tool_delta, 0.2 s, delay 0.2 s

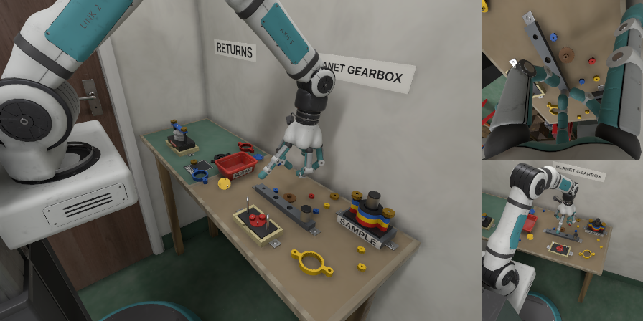R 145 401 622, -12 99 -4, 74 6 -67, 26, tips 0 -21 133, 109 -35 133, 12 17 133, -12 17 133, -111 -36 131. Base. Camera 511, -1 50 86, 100 2 0

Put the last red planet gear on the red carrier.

R539522516493506423501t500500500i503499497m501500500r500500500l498499498 B500500500
